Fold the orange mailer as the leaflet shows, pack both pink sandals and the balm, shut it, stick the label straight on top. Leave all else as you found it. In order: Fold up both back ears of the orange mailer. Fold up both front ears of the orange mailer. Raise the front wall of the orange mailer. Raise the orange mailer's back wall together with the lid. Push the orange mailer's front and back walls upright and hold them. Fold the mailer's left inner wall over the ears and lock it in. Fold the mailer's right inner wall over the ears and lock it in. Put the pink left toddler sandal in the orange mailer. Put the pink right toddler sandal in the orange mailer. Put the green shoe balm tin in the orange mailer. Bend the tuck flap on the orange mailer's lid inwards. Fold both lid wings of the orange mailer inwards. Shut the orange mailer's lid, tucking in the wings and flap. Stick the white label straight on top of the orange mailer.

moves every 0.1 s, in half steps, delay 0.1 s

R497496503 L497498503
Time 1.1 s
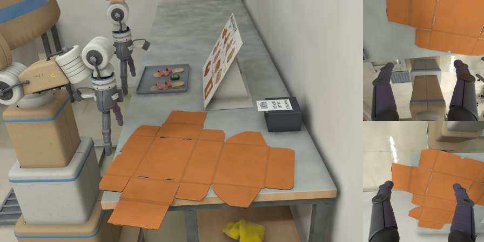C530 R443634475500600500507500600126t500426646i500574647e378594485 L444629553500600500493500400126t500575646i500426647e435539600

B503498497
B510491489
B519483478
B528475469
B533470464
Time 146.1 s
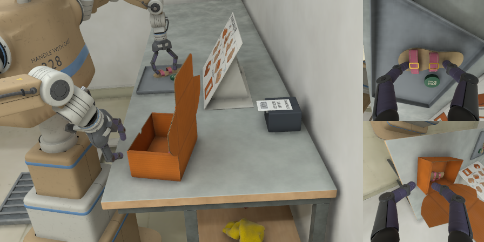C530 R448636464523582553515443581033t500475646i500525646e389568394 L465672680503600492593500538070t500550646i500463647e419572670

Li500505500
Li500505500
Li500505500
Li500505500
Li500505500
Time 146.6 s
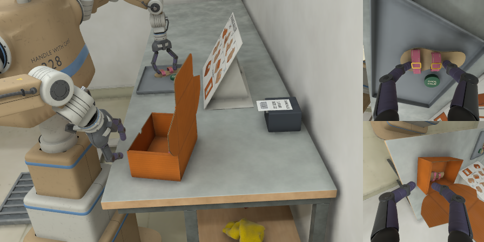C530 R448636464523582553515443581033t500475646i500525646e389568394 L465672680503600492593500538064t500550646i500470647e419572670

Li500505500
Li500505500
Li500505500
Li500505500
Li500505500
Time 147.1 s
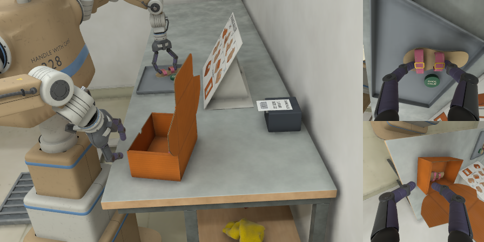C530 R448636464523582553515443581033t500475646i500525646e389568394 L465672680503600492593500538057t500550646i500476647e419572670

L498496496i500505500
L498496493t500498500i500501500
Lt500493500i500506498
Lt500489500i500511496
Lt500488499i500515494
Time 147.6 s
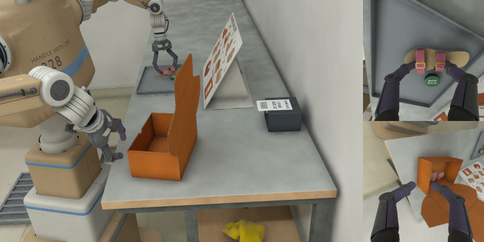C530 R448636464523582553515443581033t500475646i500525646e389568394 L465672679503600492593500538052t500548646i500480647e419572670

hold
L499494499t500489499i500516494
L499484499t500490500i500516495
L497468497
L497438492500498500500
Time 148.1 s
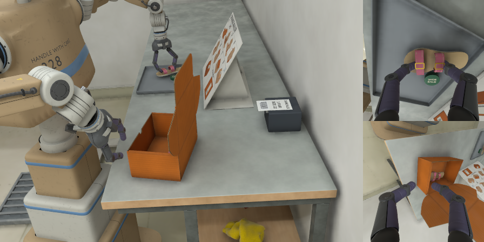C530 R448636464523582553515443581033t500475646i500525646e389568394 L465670679503600492593500538047t500545646i500481646e419572671

L498414479500496500500
L496428446500492500500
L496454414500486500500
L497472395500484500500
L499480391499482501500
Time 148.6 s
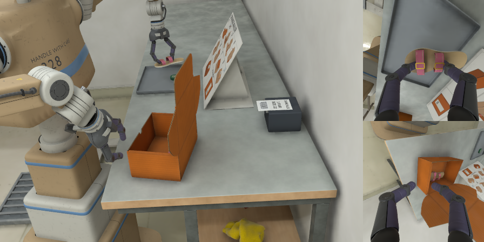C530 R448636464523582553515443581033t500475646i500525646e389568394 L465655665505600493589499545045t500544646i500482646e412568672

L497484393497482500500
L497484393497484500500
L496482391497484500500
L497482395497484500500
L497488428499488501500
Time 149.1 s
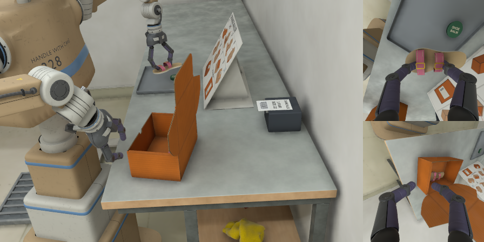C530 R448636464523582553515443581033t500475646i500525646e389568394 L465651637506600493581499558045t500544646i500483646e417569671

L496494460499494501500
L498496479
L498496482497498500500
L497494480500496500500
L497496477500496500500
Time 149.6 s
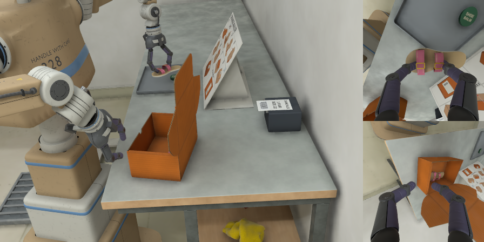C530 R448636464523582553515443581033t500475646i500525646e389568394 L465650628506600493578500562044t500544646i500483646e424571669

L497496477i500512496
L497496480499498501500
L500494483500496500500e517502494
L500494483
L498494482500498500500
